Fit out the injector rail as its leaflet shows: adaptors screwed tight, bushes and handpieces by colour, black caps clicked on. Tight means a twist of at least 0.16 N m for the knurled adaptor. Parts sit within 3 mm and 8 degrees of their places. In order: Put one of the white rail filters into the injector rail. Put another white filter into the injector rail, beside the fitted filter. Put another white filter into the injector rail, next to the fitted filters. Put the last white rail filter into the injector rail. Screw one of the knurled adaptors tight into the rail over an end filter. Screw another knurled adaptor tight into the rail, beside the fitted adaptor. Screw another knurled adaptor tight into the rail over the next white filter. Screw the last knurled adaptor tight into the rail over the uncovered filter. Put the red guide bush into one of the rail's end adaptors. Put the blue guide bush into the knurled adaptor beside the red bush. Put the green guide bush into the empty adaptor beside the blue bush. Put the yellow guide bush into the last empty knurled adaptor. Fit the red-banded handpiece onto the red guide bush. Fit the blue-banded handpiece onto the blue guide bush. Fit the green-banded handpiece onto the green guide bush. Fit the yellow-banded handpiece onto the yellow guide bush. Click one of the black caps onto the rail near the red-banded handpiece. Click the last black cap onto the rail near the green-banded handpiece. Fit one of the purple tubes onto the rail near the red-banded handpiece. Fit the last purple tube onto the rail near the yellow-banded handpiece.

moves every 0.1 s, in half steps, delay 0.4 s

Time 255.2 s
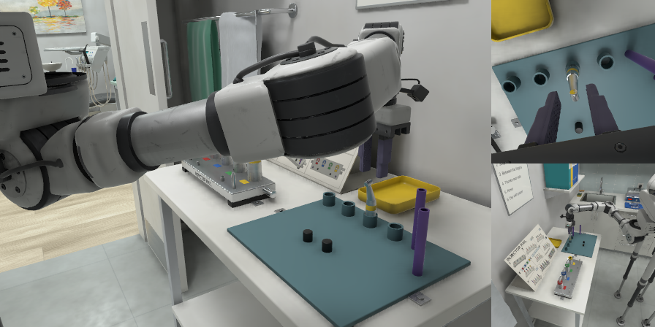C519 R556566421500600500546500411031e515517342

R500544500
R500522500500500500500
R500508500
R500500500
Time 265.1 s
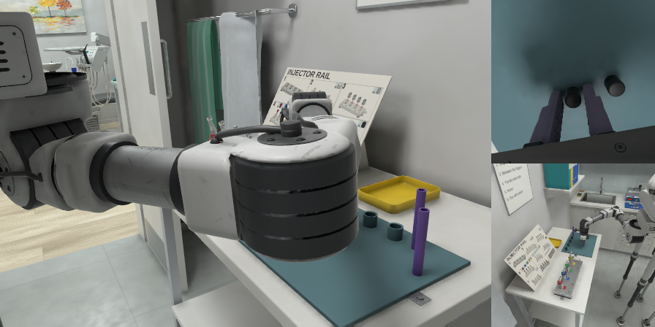C519 R524591410499600499552500415018e507530322

R498480502
R493462511
R479448534500498500500
R463446560500496500500e529478550
R453454577500494500500e537480569
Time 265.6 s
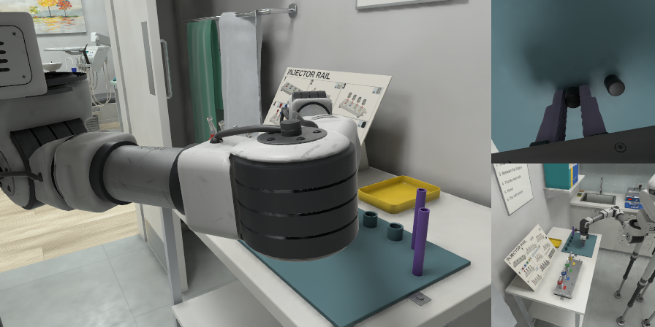C519 R524591410499600499552500415016e507530322

R447464583500494500500e535474579
R446470585500496500500e532472587
R446474587500496500500e531480592
R446476589500494502500e527482594
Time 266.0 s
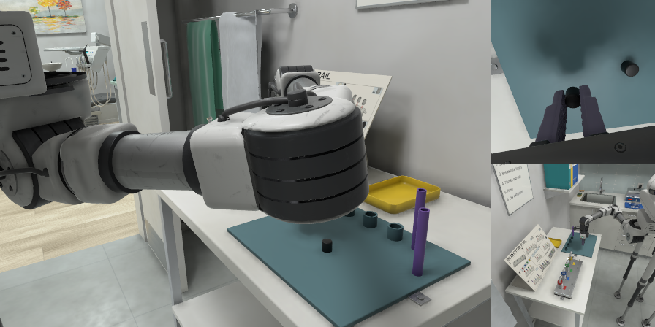C519 R519580419500600499554500416016e510526328

R446476589500494502500
R444478590502494500500
R444482590502494500500
R444486590502494500500
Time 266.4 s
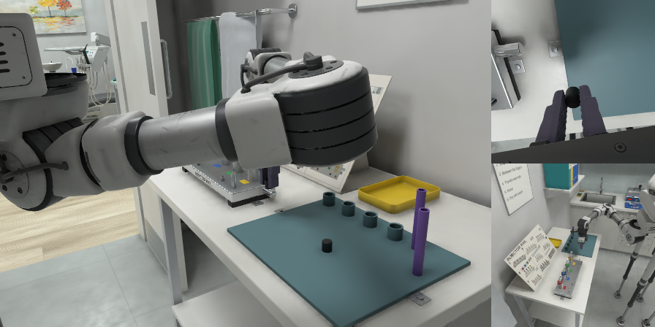C519 R507574437500600499557499418016e517520346

R444488590500494500500
R444492590500494500500
R444494590
R444498590502496500500
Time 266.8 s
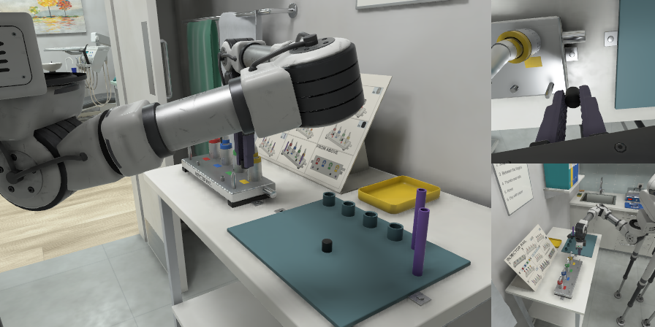C519 R496569456500600499560499420016e520516368

R444500592502494500500e473506601
R444504592502494500500
R444510590500494500500
R446518587502494500500
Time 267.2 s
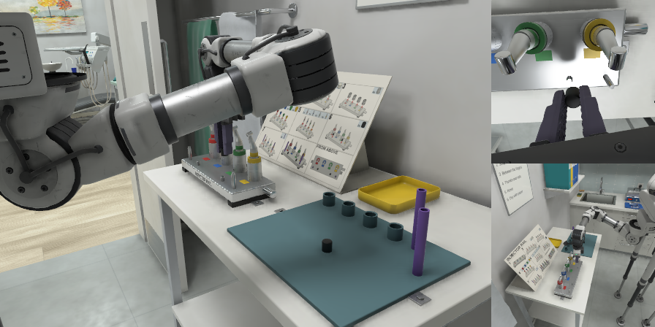C519 R484568475500600499563499422016e518513390

R449530581502494500500
R463542560
R477548538
R492536517502498500500
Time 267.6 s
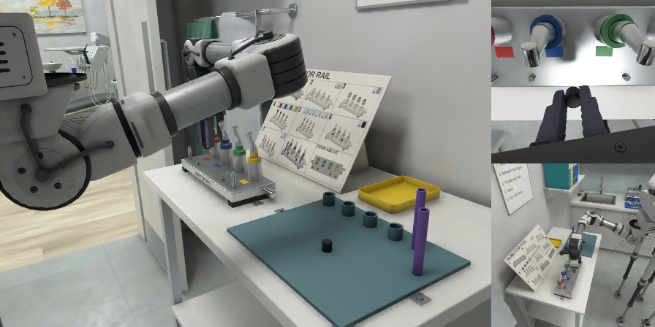C519 R472569495500600499567499426016e511514412

R498522504
hold
hold
R500500500
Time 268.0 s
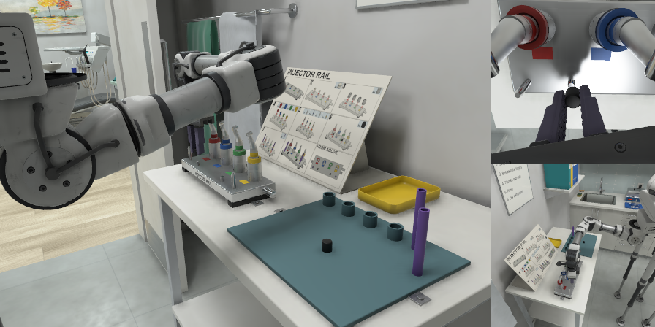C519 R464578506500600499568499427016e504518425

hold
R500502500
R502504500
R502508500
R502510500
R500510500
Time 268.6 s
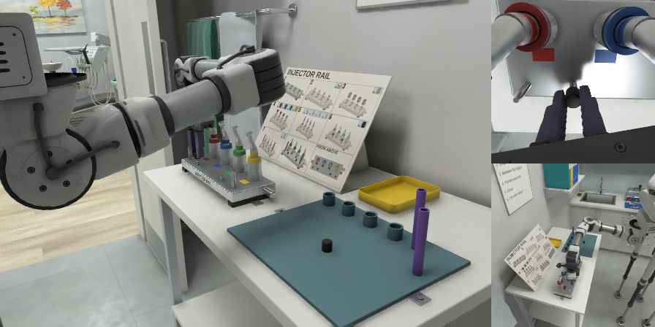C519 R464579506500600500569500427016e504520426

R500510500
R500510500
R500510500
R500510500
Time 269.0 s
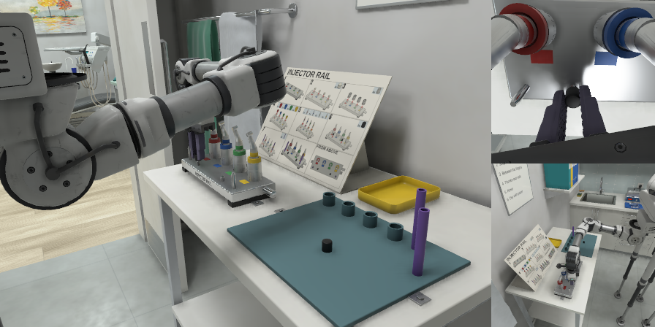C519 R465581506500600500569500427016e504520426

R500510500
R500510500
R500510500
R500514500
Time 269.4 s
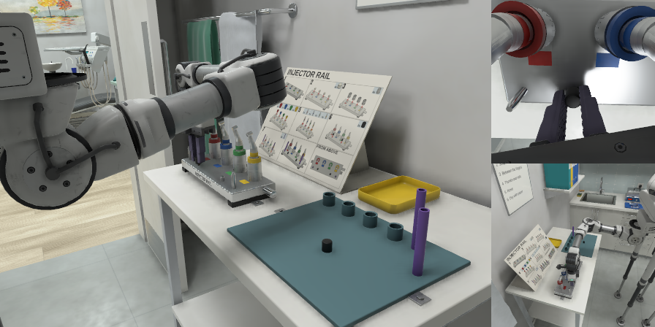C519 R465583506500600499569500427016e504521426

R500518500
R500520500
R500502502
R500502500
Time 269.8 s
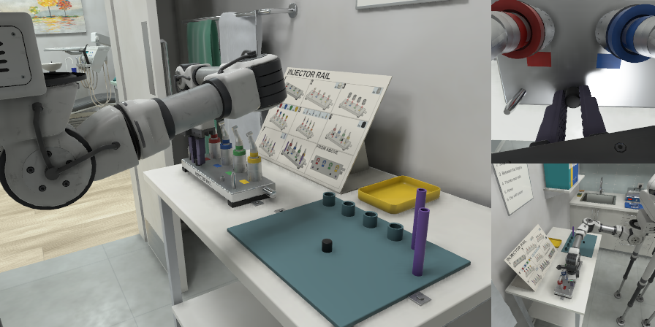C519 R465584506500600500569500427016e504522426

hold
hold
hold
hold
R500502500500500500514
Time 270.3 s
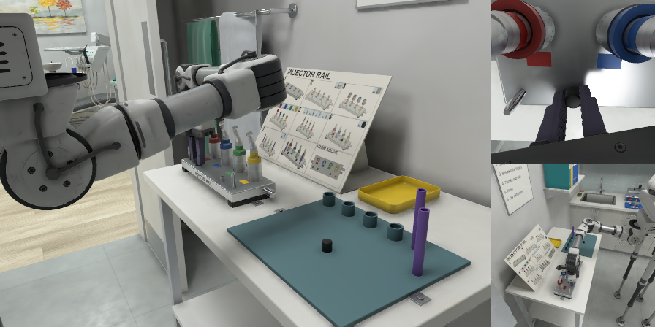C519 R465584506500600500569500428016e504522426

hold
hold
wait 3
R500496500
R500478500
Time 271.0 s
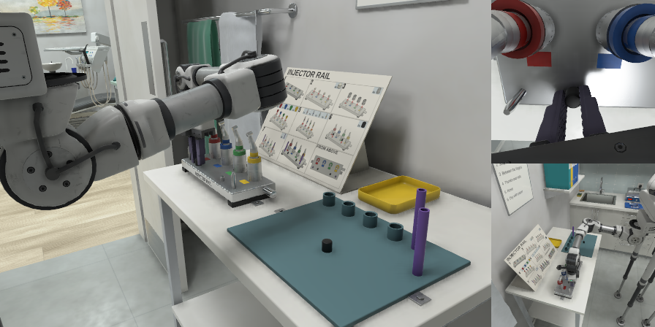C519 R465584506500600500569500428022e504522426

R504458496
R516444474
R532442451
R544454430
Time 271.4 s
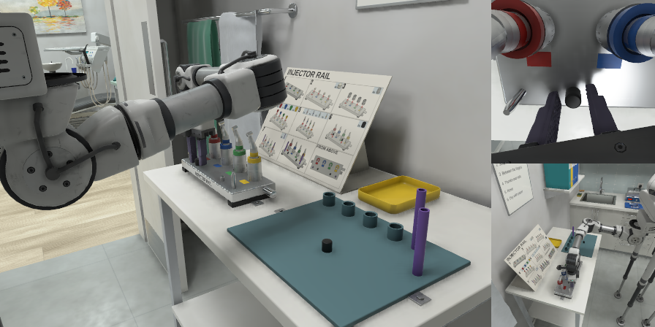C519 R465584506500600500569500428030e504522426

R551474417498500500500
R556490412
R558498410
R558502408
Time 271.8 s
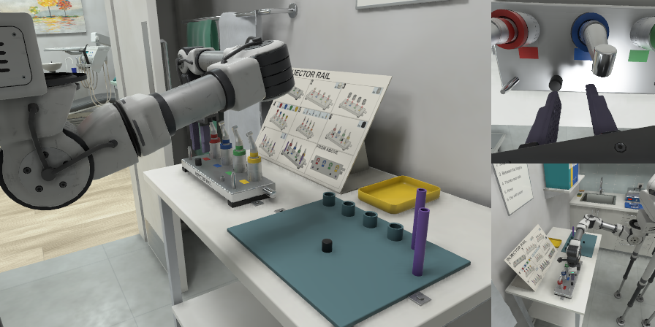C519 R469573499500600500569500428030e507516420

R556504408e529508397
R556506410e523512397
R558506410e515510398
R558504410e509510397
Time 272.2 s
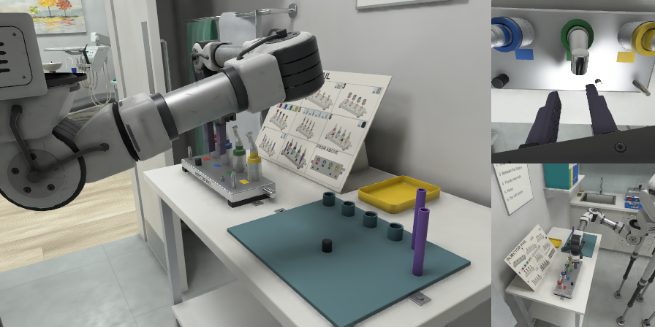C519 R481570481500600500569500428030e515514401

R556506408
R556506410
R556506410
R556504410
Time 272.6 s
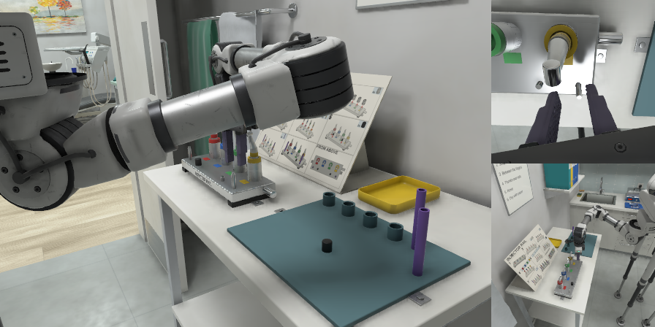C519 R493571461500600500569500428030e520515379

R556504410
R558506410
R558506410
R558506408e464522417
